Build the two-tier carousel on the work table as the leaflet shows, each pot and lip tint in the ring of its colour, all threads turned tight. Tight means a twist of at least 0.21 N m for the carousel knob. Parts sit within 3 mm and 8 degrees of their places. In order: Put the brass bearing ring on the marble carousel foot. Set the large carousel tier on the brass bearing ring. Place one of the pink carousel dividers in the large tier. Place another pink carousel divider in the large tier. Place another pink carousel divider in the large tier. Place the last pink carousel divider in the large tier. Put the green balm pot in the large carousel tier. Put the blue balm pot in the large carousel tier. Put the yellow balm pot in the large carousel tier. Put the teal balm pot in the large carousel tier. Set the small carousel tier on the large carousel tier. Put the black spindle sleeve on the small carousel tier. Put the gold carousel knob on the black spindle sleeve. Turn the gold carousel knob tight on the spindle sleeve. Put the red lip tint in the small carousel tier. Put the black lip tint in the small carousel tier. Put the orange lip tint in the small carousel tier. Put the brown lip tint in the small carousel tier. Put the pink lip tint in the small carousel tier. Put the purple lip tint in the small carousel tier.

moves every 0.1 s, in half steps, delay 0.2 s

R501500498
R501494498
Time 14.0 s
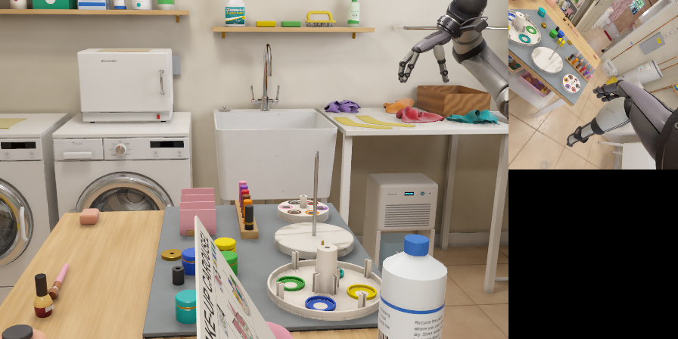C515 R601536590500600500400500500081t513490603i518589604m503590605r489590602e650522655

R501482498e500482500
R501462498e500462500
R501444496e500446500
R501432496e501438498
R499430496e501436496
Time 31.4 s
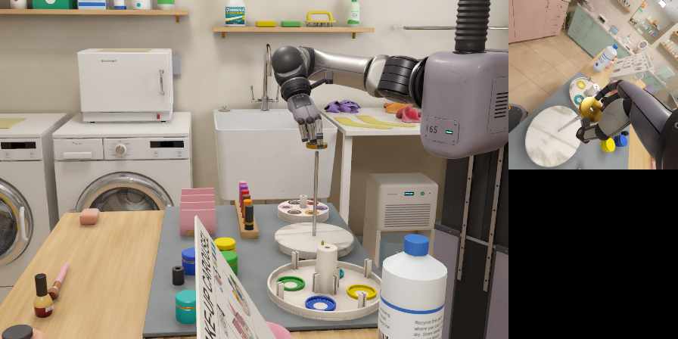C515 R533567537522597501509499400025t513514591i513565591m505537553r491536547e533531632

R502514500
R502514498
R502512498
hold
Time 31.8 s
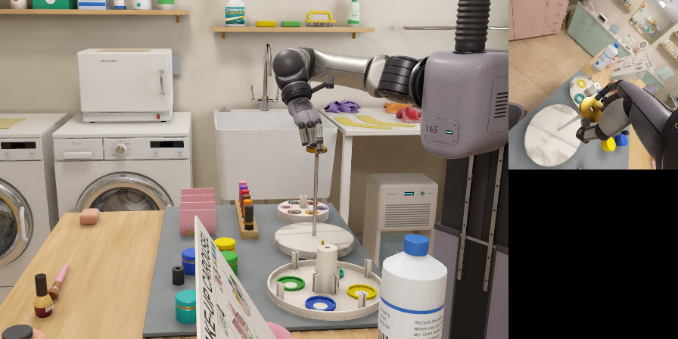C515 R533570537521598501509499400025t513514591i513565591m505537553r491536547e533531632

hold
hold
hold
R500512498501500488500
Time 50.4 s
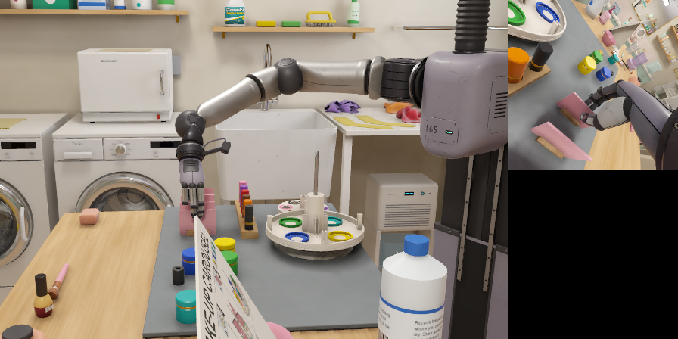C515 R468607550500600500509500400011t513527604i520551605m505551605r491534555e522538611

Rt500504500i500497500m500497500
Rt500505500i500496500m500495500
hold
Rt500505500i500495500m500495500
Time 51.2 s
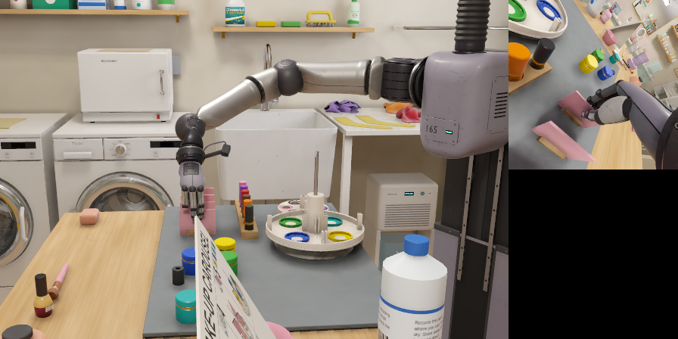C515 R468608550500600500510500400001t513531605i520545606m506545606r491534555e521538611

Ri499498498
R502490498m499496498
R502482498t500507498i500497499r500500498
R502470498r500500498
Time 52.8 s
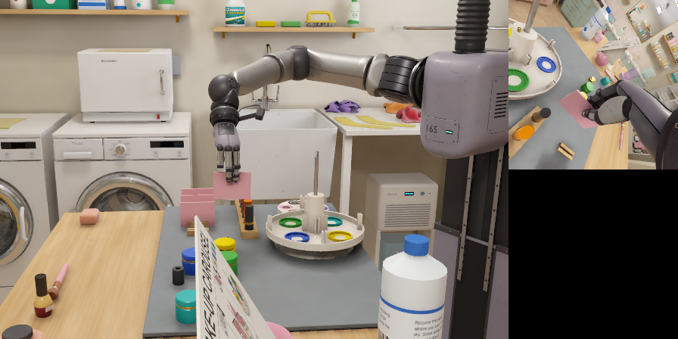C515 R493583542500600496509496400000t513533605i520546605m505545605r491536548e530530628

R605514468
R579524479496500498500
R558530489
R533524496
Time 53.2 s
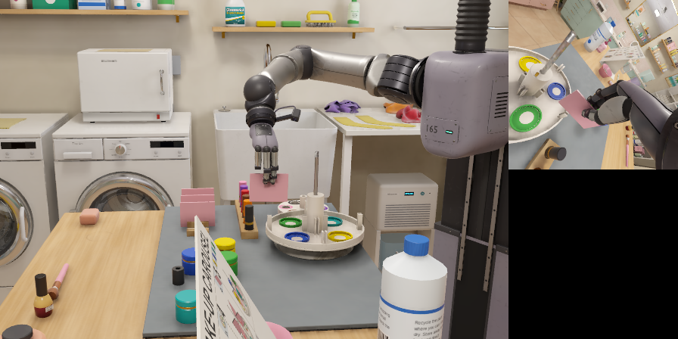C515 R511584537499600494509495401000t513533605i520546605m505545605r491536548e532530631

hold
hold
R504500498
hold
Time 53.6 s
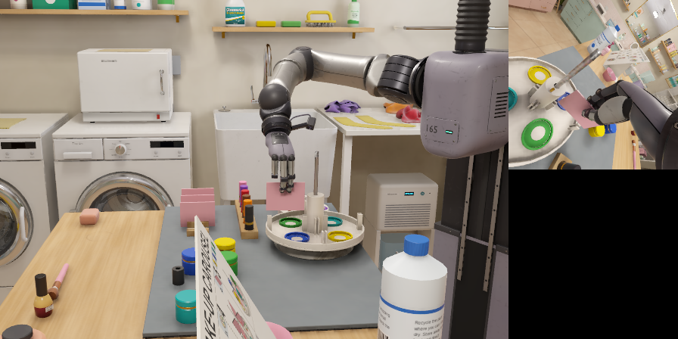C515 R517588536501600493509493401000t513533605i520546605m505545605r491536548e532531631

hold
hold
R502502498502496500500
R502504498502492500500
R502510498
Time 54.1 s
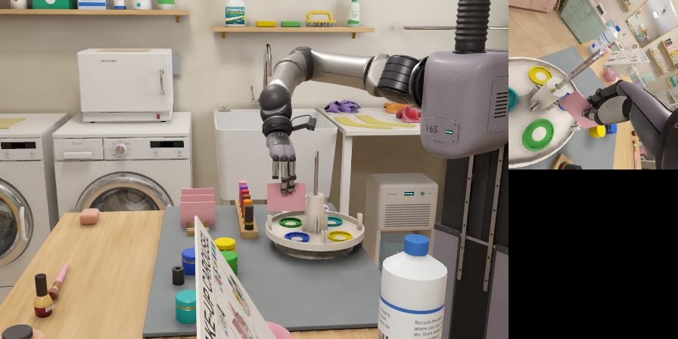C515 R517588536501600493509493401000t513533605i520546605m505545605r491536548e532531631

R502512498e498508500
R502514500
R502514500
R500514500
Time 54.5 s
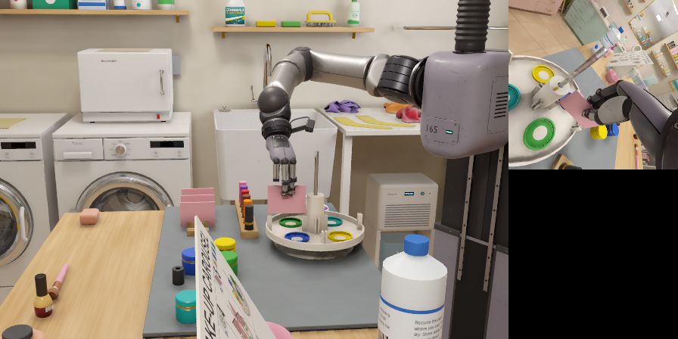C515 R517590536501600494512494401000t513533605i520546605m505545605r491536548e532532631

R500514498
R500514498
R502516498
R504514499
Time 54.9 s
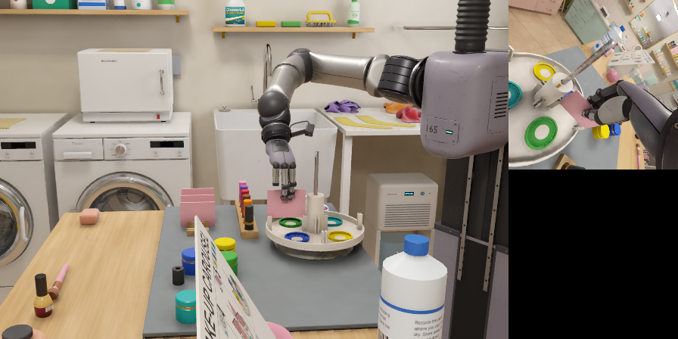C515 R517592536501600494512494401000t513533605i520546605m505545605r491536548e532532630

R506514499i499496499
R506514499
R506514499
R504514499
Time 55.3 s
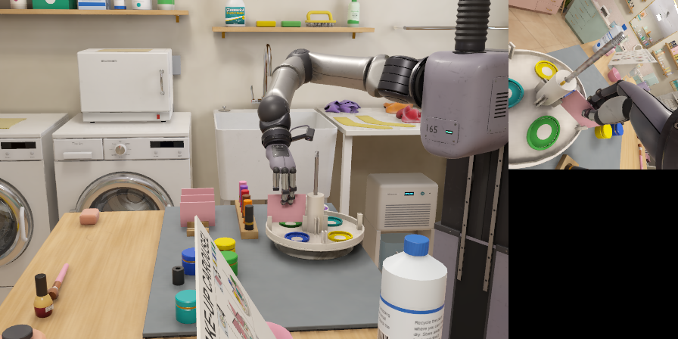C515 R517595536501600494512494401000t513533605i520545605m505545605r491536548e531533630

R504514499
R502514498
R502514498
R502514500
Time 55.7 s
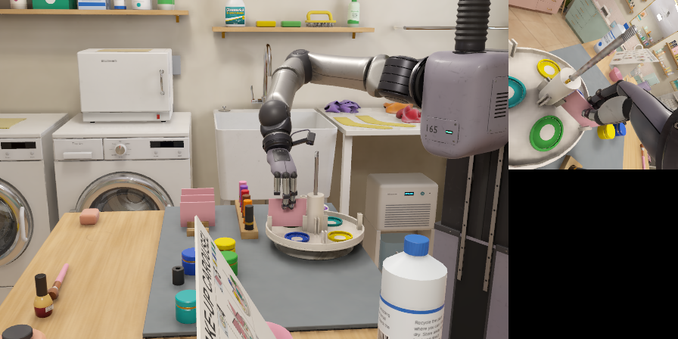C515 R518597536501600494512494401000t513533605i520545605m505545605r491536548e531533629

R502514500
hold
R502506498
hold
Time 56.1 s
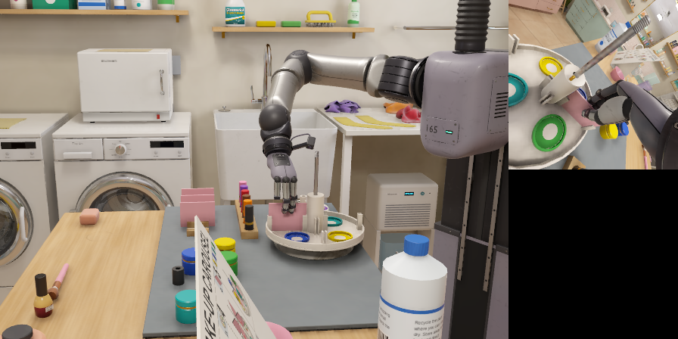C515 R518599536501600494512494401000t513533605i520545605m505545605r491536548e531533629

hold
R502500498t500506498m500498499
R502498498t500502500i500499500m500499500
R502496498t500499500i500501500m500501500
R502494500t500498500i500502500m500502500
R500480500t500497500i500504500m500503500
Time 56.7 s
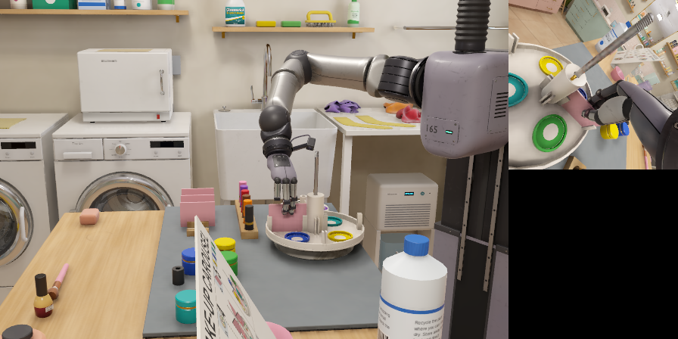C515 R518599536501600494512494401001t513532605i520546606m505545605r491536548e530533629

R498464500t500496500i500505500m500504500
R489450505500500502500t500494500i500506500m500506500r500499503
R476446513501500504500t500497500i500502500m500503500r500499504
R448454528501502506500t500495500i500505500m500505500r500499505
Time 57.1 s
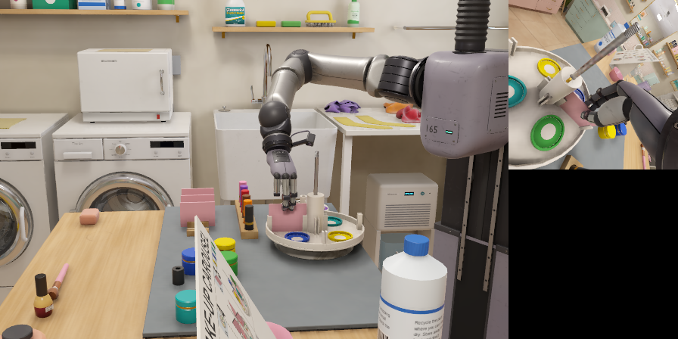C515 R517594537500600494512494401011t512527605i520552606m505551605r491535550e531533630

R420470543503502508500m500504500r500499504
R398486556503502510500r500499503
R386498563503502512500i500501500
R381506566503502512500r500500501
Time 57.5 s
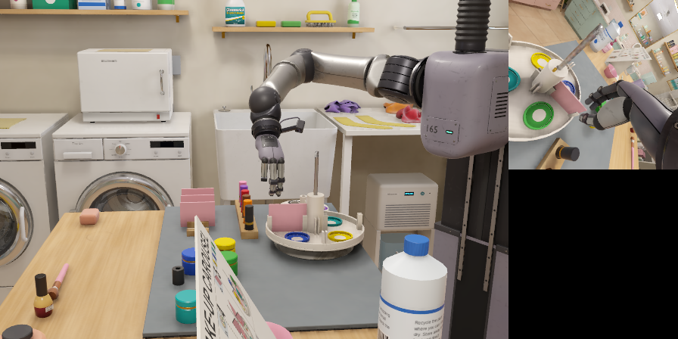C515 R506590542497600495512496401019t512524605i520555606m505555605r492534554e533533633

R381512568503502512500
R381516568504502515500
R381520568504504515500
R390522563504504513500
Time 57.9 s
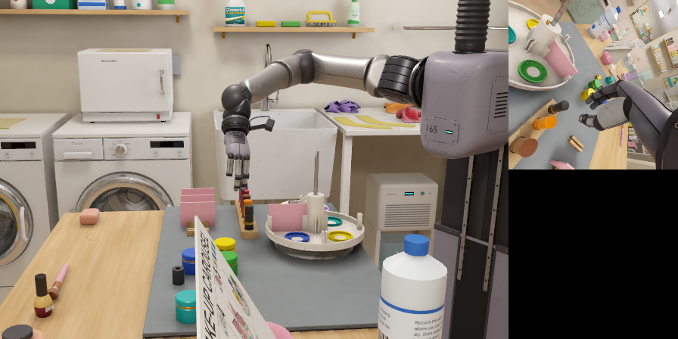C515 R487591553490599496511497401019t512524605i520555606m505555605r492534555e533533633

R403524555503502510500
R429528540503502508500
R455530525e486514482
R476524513502502504500
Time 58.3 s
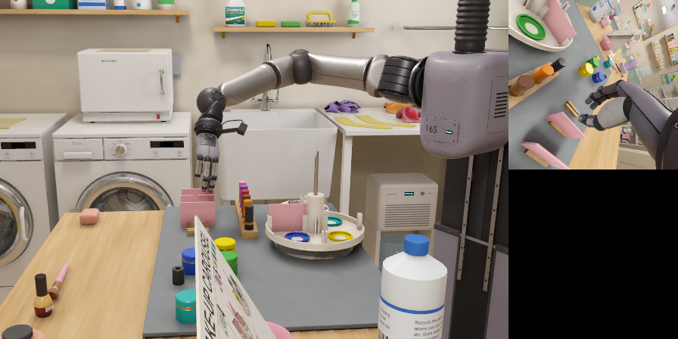C515 R471595562485599498510499400019t512524605i520555606m505555605r492534555e530533628

hold
hold
hold
hold
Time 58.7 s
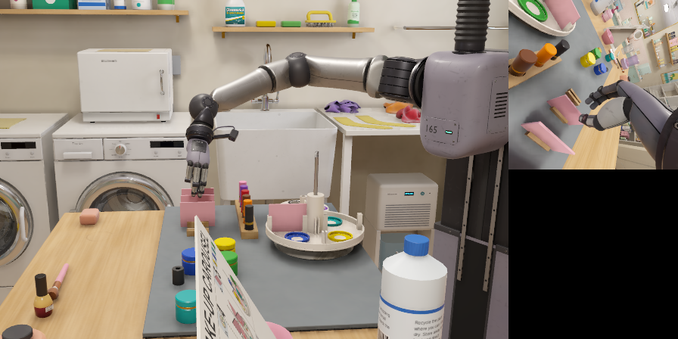C515 R467598564483598499509500400019t512524605i520555606m505555605r492534555e529535627

R504512499
R504526499t500502500i500499500
R504540499i500498500m500498500
R502544498t500506500i500495500m500496500
R502540498i500494500m500495500
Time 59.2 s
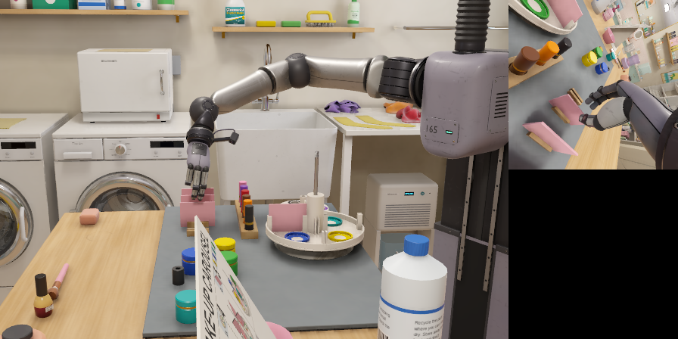C515 R468602564483599499509500400018t512525605i520554606m505555605r492534555e529535627

R502530498m500495500
R502518498t501506498i500497499m500498499
Rt500501500i500499500m500498500
R502502500
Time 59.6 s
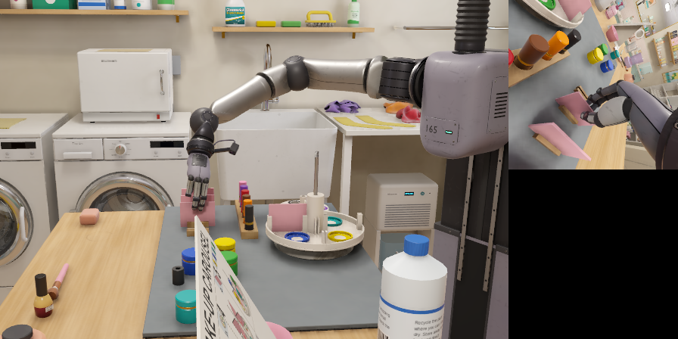C515 R468607564483599499509500400007t513530605i520549605m505550605r492534555e528537625

Rt500502500i500497500m500497500
Rt500505500i500494500m500495500
Rt500506500
Rt500502500m500495500
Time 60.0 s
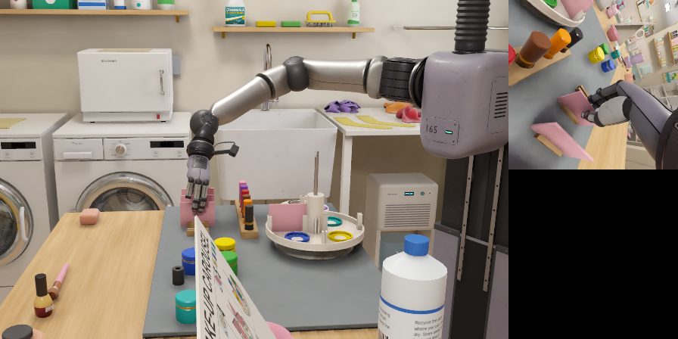C515 R468608564483598499509500400001t513533605i520546606m505546605r492534555e528537625

Rt500504498i499497499m500499499
R502500498t501509496i499496498m500498498r500500498
R502498498
R502492498t501510497i499495498m500497498r500500497
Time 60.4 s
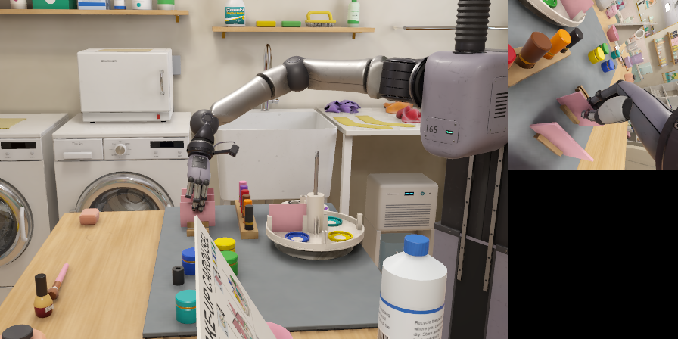C515 R468608564483598499509500400000t513533604i520545606m505546605r492534554e528537625

R502482498t501508498
R502470498
R502460496r500500498
R508448483498506502500
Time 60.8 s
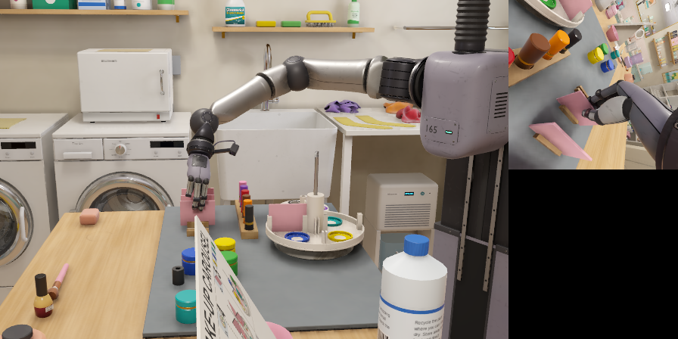C515 R468606564483599499509500400000t513533605i521545606m505546605r492534552e528536626

R516438466498516500500
R529436445498528500500r500501498
R539440426500538500500
R548448417498546500500
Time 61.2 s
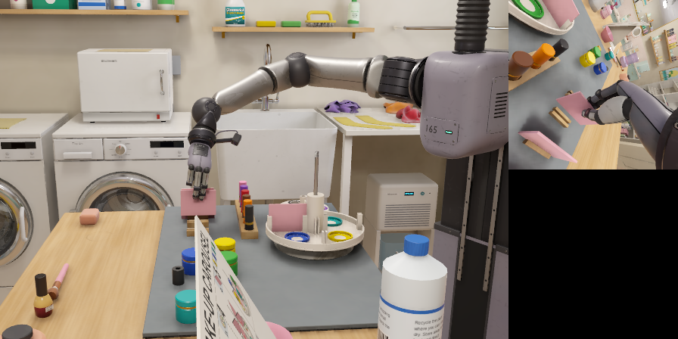C515 R469598560483598499502500400000t513533605i520544606m505546605r492534550e530534628

R555456414498550502500
R560462419496550501500e499476494
R564466423496550501500
R565472427496550500500
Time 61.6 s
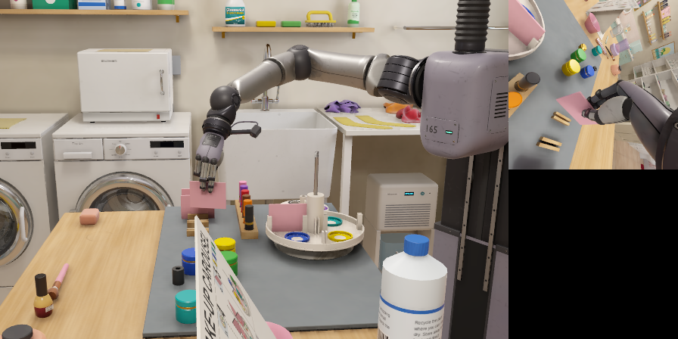C515 R477590547482598504476500403000t513533605i520544606m505546605r492535549e530529627

R567474432496550501500
R569476434496552501500
R572478438496552501500
R574480442496552501500
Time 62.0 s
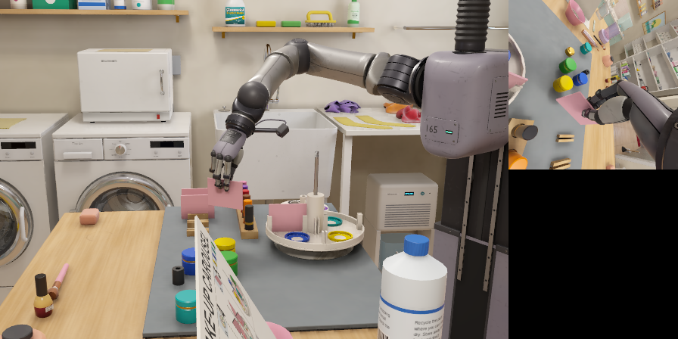C515 R487586537484598507451498413000t513533605i520544606m505546605r492535549e528525623

R575482447496552501500
R579484451496552503500
R580486455498552504500e480472417
R583488460498552502500e483474409
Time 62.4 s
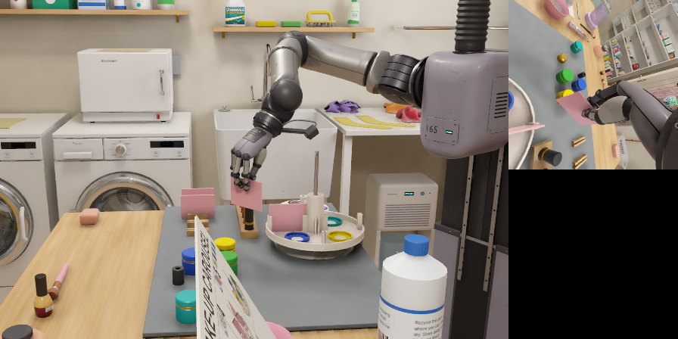C515 R500583527485598510426496433000t513533605i520544606m505546605r492535549e524519613

R587490462498550502500e486476402
R591492467498550502500e491478396
R592496471500550502500
R596498475500552502500
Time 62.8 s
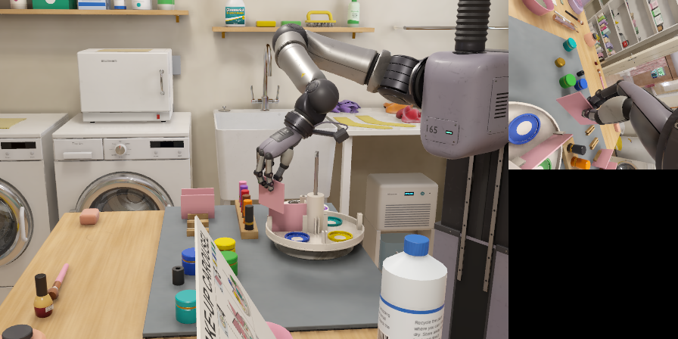C515 R512582522487598513412495453000t513533605i520544606m505546605r492535549e522515598

R597504482500550502500
R594510487500546502500
R585520494500540500500t502509497m500497499r500501499
R560530505500528500500e516494433
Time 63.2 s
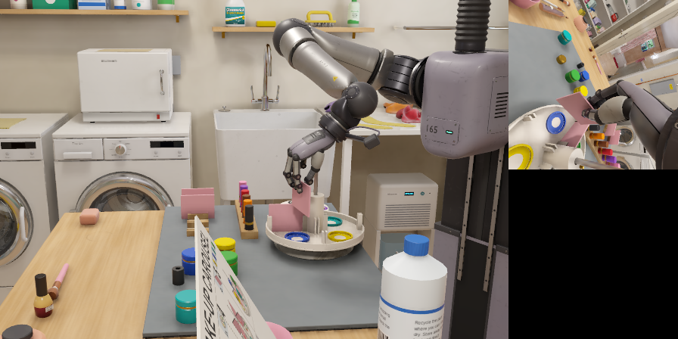C515 R527583519490598516403493478000t513533605i520544606m505546605r492535549e523513580

R532534516
R512526516
R505514511
R501504504500502500500
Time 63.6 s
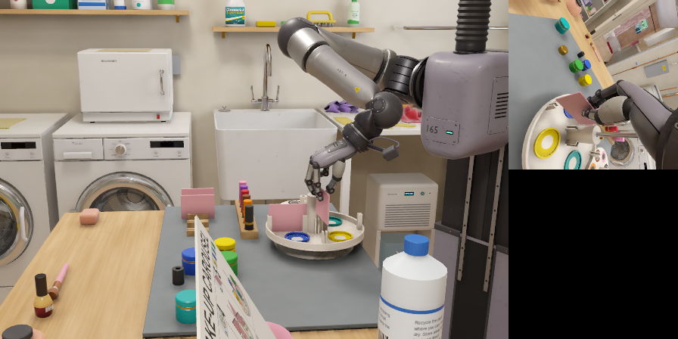C515 R534587520492598517401493490000t513534605i520544606m506546605r491536548e524513572

hold
hold
hold
hold
R502500500502502500500
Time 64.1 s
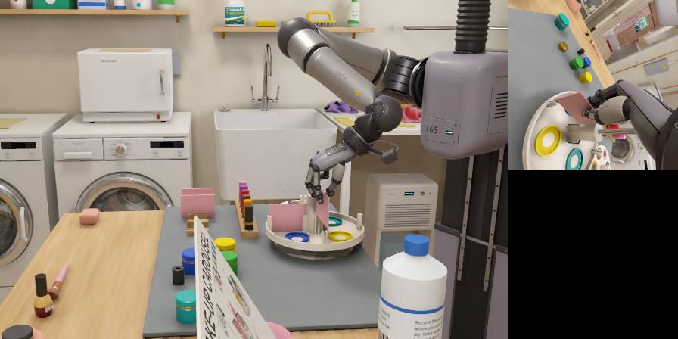C515 R534588521492598517401493491000t513534605i520544606m506546605r491536548e524513572

R502500500502506500500
R502500498502508500500
R502500498502510500500
R500500500504510500500
R500502500504510500500
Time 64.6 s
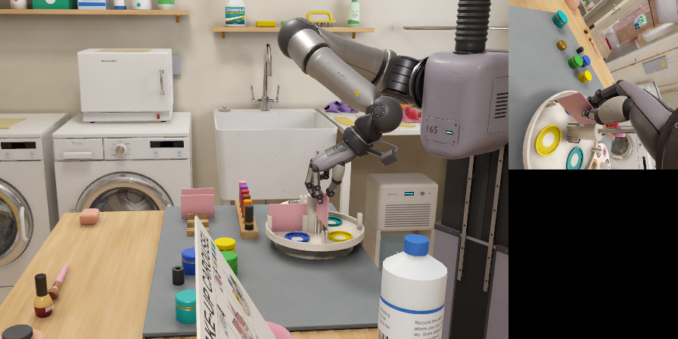C515 R534588521493598518400493495000t513534605i520544606m506546605r491536548e524513571

R500504500
R502510500
R502512500
R502514498
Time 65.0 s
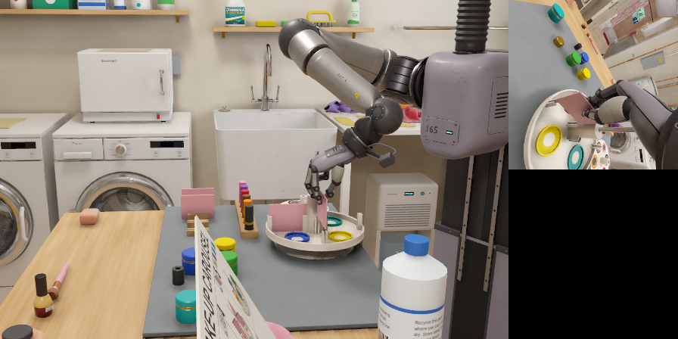C515 R534589521493598520400493499000t513534605i520544606m506546605r491536548e525514570

R502514498
R502514498
R502514500
R502514500
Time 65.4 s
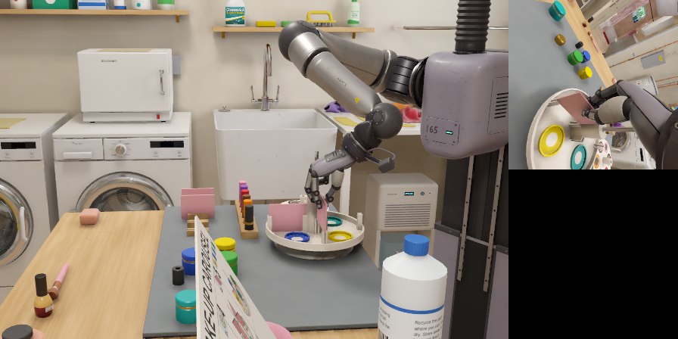C515 R534592521493598520400493499000t513534605i520544606m506546605r491536548e525515569

R502514500
R502514502
R501514504
R501514504
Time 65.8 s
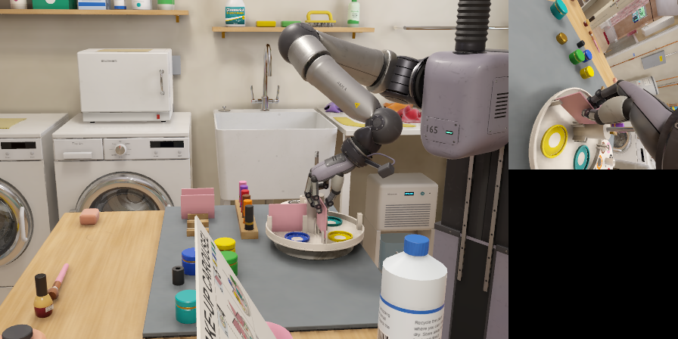C515 R534594521493598520400493499000t513534605i520544606m506546605r491536548e524516568

R502514502
R502514500
R502514500
R502514500t502509497i499496499m499495498
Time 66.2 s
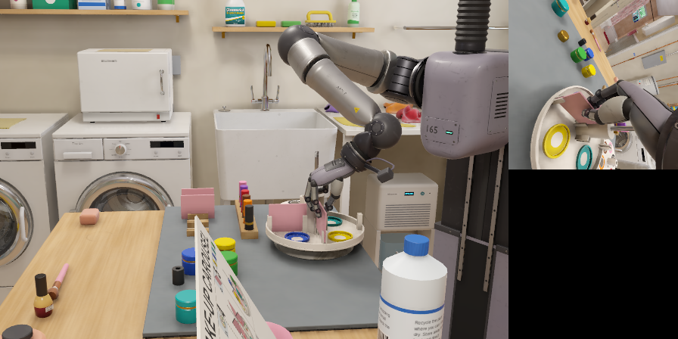C515 R534597522493598520400493499000t513534605i520544606m506546605r491536548e524517567

R502516500e496516498
R502498498
hold
R500492498
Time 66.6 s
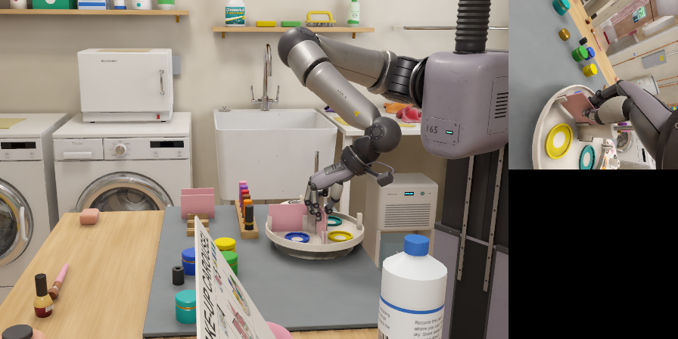C515 R534598522493598520400493499000t513534605i521545606m505546605r491536548e524518567

hold
hold
hold
hold
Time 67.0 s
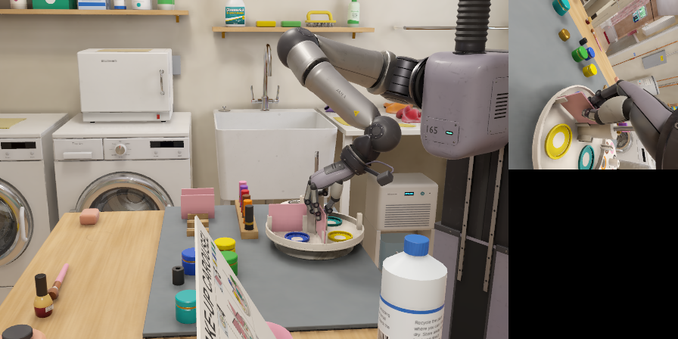C515 R534597522493598520400493499000t513534605i521545606m505546605r491536548e524518567

R502504498500502500500
R502508498
R502512498
R502512498
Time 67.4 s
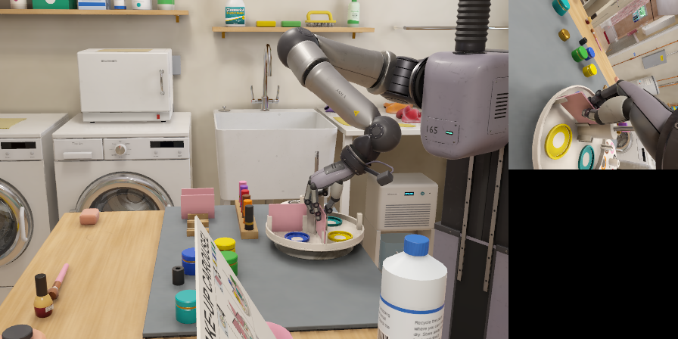C515 R534598522493598520400493499000t513534605i521545606m505546605r491536548e524518567

hold
Rt503508497i498495498
hold
hold
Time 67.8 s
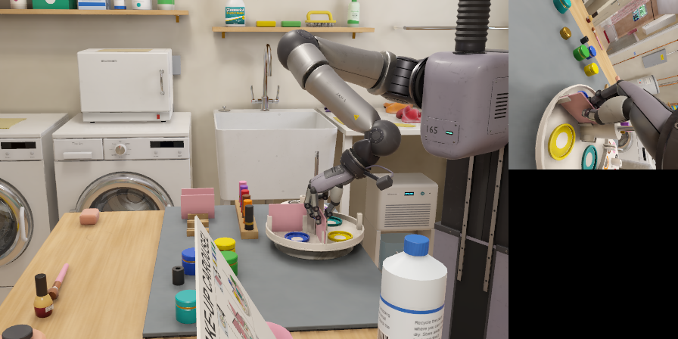C515 R534599522493598520400493500000t513534605i521545606m505546605r491536548e524519566

Rt502506498i499497499m500497499
Rt500502500i500499500m500499500
R502496498t500499500i500501500m500501500
R502492498t500498500i500502500m500503500
R502482500t500497500i500505500m500504500
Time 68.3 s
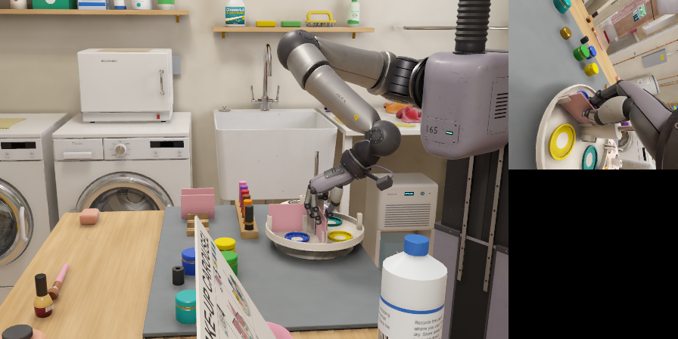C515 R534599522494598520400493500002t512532605i520545606m505547606r491536548e524519566

R502472500t500495500i500507500m500506500r500500501
R502466500t500494500i500508500r500499504
R502464500i500505500r500498505
R502472500r500498505
